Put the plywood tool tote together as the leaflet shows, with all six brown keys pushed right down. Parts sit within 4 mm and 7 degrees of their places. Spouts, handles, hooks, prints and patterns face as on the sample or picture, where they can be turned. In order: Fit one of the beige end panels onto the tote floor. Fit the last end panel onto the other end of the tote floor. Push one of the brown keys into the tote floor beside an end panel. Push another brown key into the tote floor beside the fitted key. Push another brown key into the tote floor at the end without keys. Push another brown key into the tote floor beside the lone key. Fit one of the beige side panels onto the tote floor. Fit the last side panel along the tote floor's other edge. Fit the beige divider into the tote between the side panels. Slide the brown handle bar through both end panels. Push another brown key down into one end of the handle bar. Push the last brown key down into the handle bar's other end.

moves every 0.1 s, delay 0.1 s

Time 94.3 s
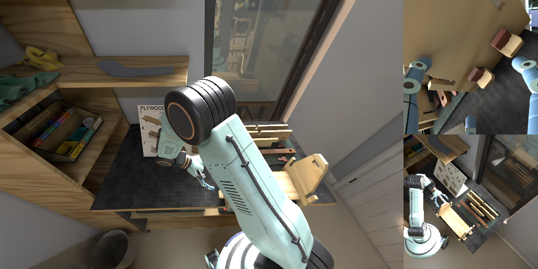C546 R516649334581559502441581498140t500424649i569540647m431540648e499538304

Rt500489495i502501499
Rt500492496
hold
Rt500498499
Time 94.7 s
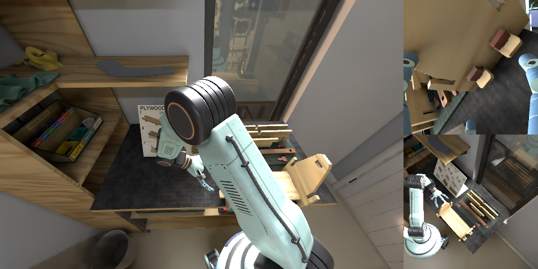C546 R516649334581559502441581498142t500413644i570541647m430541647e499538304

Rt500500501
Rt500502501
Rt500503501
R500496500499500500500t500513502i492495500m508495500
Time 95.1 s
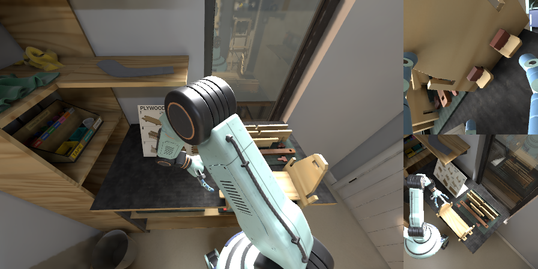C546 R516649334581559502441581498142t500415645i571541647m430541647e499538304

R498486501497499498500t500516502i490494500m510494500
R497474503495498496500t500513501i490494500m509495499
R497461503493498494500t500508500i491495500m508495499
R500453502492499493500t500505500i490494500m509495500
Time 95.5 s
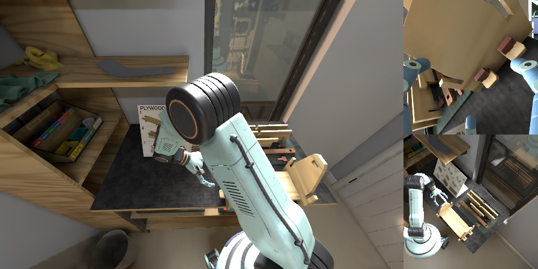C546 R515638335584555500445583491119t500432647i558534647m442534647e502534301

R505450499492501495500t500505500i490494500m510494500
R513450494494503498500t500506500i490495500m510494500
R521453490498506500500t500507500i490494500m510494500
R527456487501509502500t500508500i490494500m510494500
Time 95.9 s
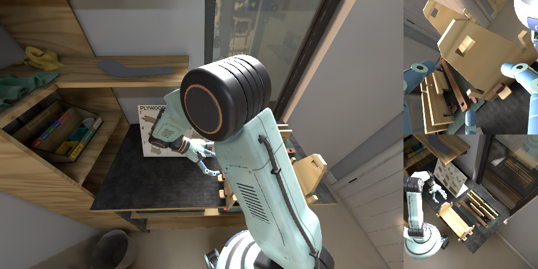C546 R520617333585552492447584486095t500439647i546527647m454527647e511524294

R532458487504510503500t500509500i490494500m510494500
R534463490507511503500t500509500i490494500m510494500
R535468494508512502500t500509500i489494500m510494500
R532474497509511501500t500509500i489494500m511494500
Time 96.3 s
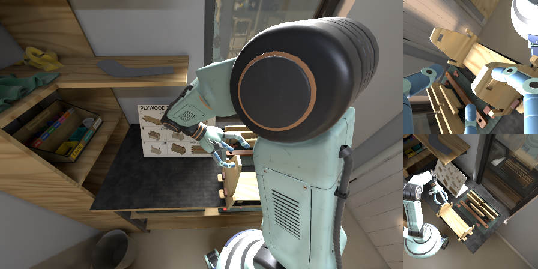C546 R536599328580558483442581505065t500452647i532518647m467519647e527514283

R524483499507508500500t500512500i495497500m505497500
R514490500504505500500t500512500i496498500m505497500
Rt500513500
Rt500505498i491495497m509495497
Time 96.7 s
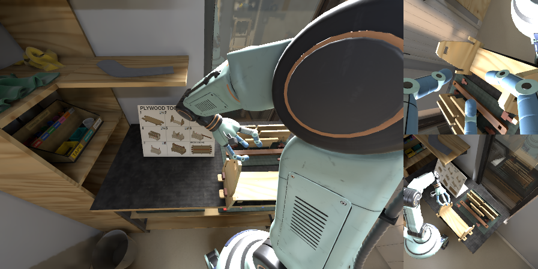C546 R541596327578560481442580513048t500466647i527516647m473516647e532511279

Rt500503500i499499500m501499500
Rt500502500
B500499500
B498496499
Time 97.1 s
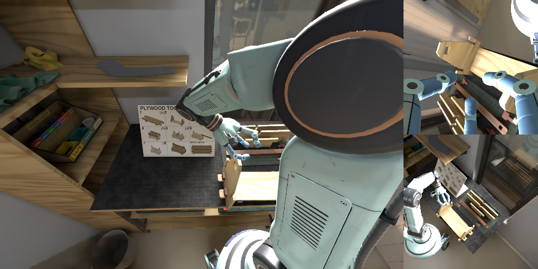C546 R541596328578559481442581513043t500469647i525514647m475514647e532511279

B495490498
B491484496
B489479495
B487475494
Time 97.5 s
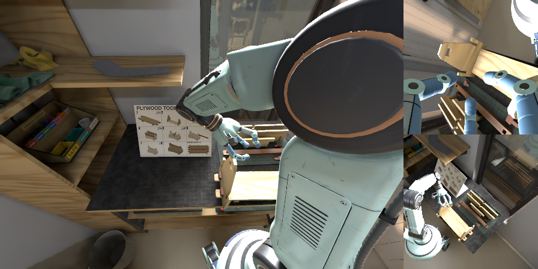C546 R541596328578559481442581513043t500470647i525515647m474515647e532511279

B484471493
B483468492
B482466492
B481464491
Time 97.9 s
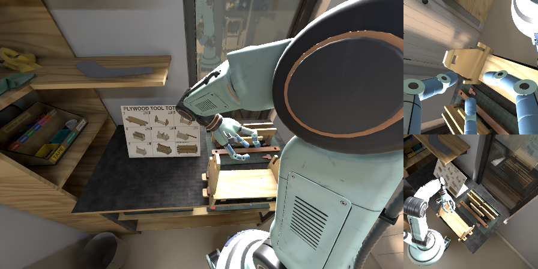C546 R541596328578559481442581513043t500470647i525515647m474515647e533511279

B481464491
B481465491
B482467492
B483468493
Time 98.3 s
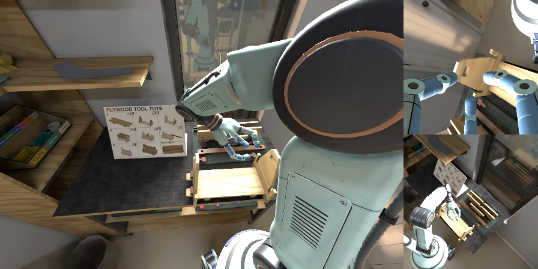C546 R541596328578559481442581513043t500470647i525515647m474515647e532511279

B485471494
B487476494
B490481495
B493487497
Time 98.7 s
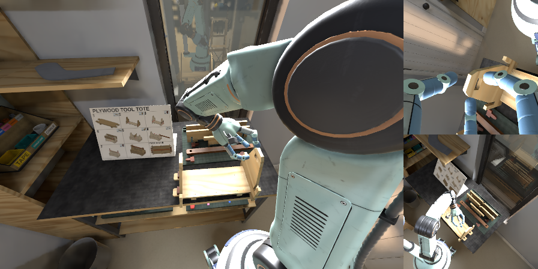C546 R541596328578559481442580513043t500470647i525515647m474515647e532511279

B496492498
hold
hold
hold
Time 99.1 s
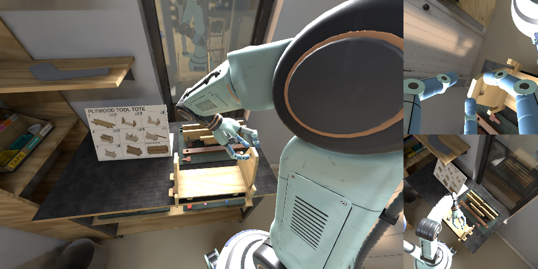C546 R541596328578559481442581513043t500470647i525515647m474515647e532511279

R500500500
hold
hold
hold
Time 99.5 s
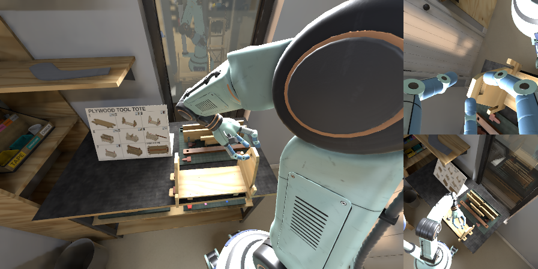C546 R541596328578559481442581513043t500470647i525515647m474515647e532511279

R492505505499498504500t500502500i499500500m501500500
R484511510499496508500t500503499i495497498m504498498
R477517515499494512500t500501500i499499500m501500500
R471522519498493515500i501500500
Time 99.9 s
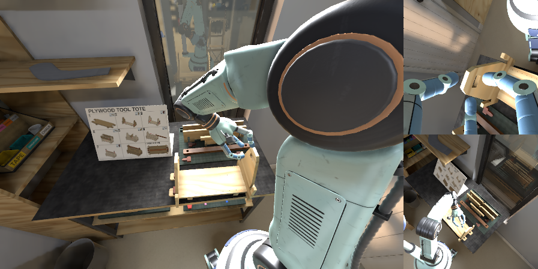C546 R535600332573567484433574509038t500472646i523513646m476514646e531512281

R468524521497492516500
R467524522498491517500i501501500
R467525522498490518500
R467525521498490517500
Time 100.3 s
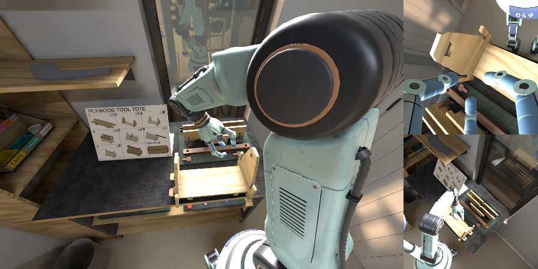C546 R519613342554584491416553495041t500471646i525514646m475515647e527515286

R466526522499490517500
R466527523499490517500
R466527522499490517500
R466527522499489517500
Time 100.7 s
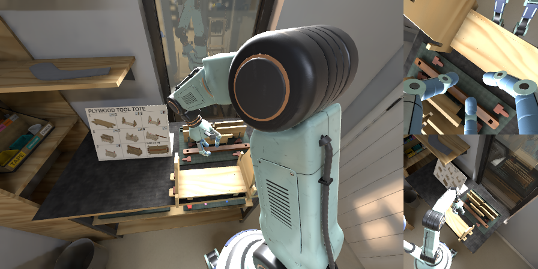C546 R505623351536593495408534482041t500471646i525514646m475515647e523519293

R467528522499489517500
R467530522500489517500
R468533521500488517500
R472536518501488516500
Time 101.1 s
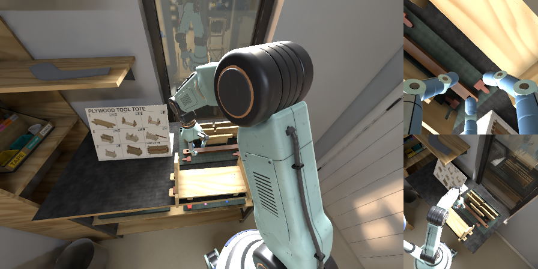C546 R490636360513599498407512466041t500471646i525514646m475515647e519525301

R476537516501490514500
R481536513501491511500
R489530507501494507500
R496522502
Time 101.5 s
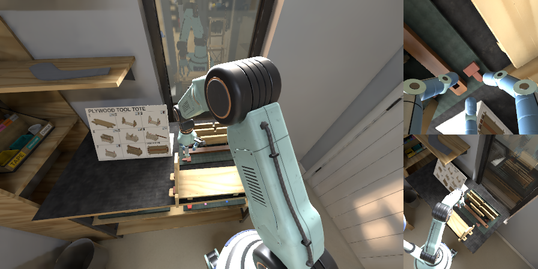C546 R482651366498600499411498454041t500471646i525514646m475515647e516532309

R499512500500500502500
R500504499
hold
hold
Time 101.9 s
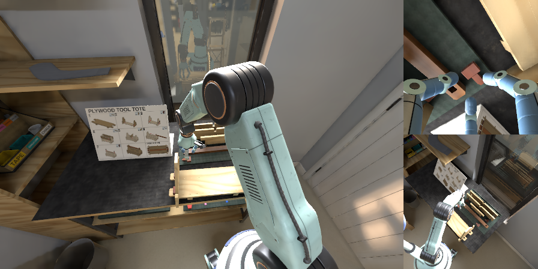C546 R481654366496600499411497454041t500471646i525514646m475515647e516533310

R500510500
R500519499
R500521499
R500517500
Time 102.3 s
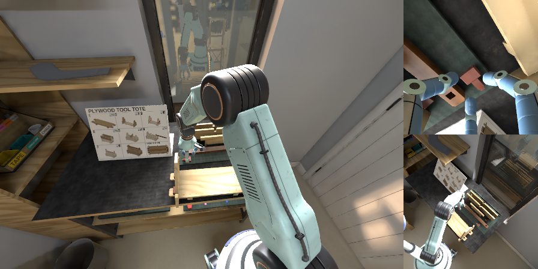C546 R481660366497600499411497454041t500471646i525514646m475515647e514536313

R500515500
R500513500
R500508500
hold
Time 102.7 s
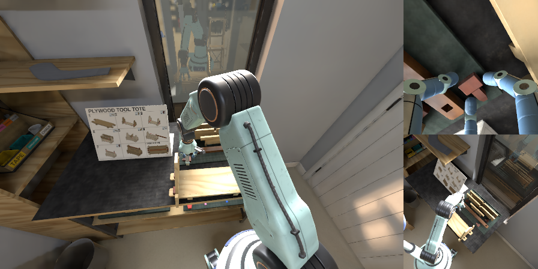C546 R481665366496600499411497454041t500471646i525514646m475515647e513539315

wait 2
Rt500505500i496498500m504497500
hold
Rt500505500i496498500m505497500
Rt500505500i496498500m505497500
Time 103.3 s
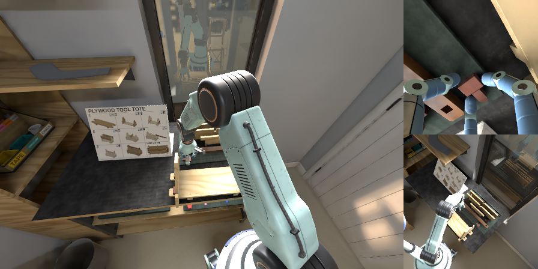C546 R481665366496600499411497454032t500476646i521512646m479512647e513539315

Rt500505500i496498500m505497500
Rt500505500i496497500m502499500
Rt500502499i497498499m504498498
Rt500506497i491495496m511494495
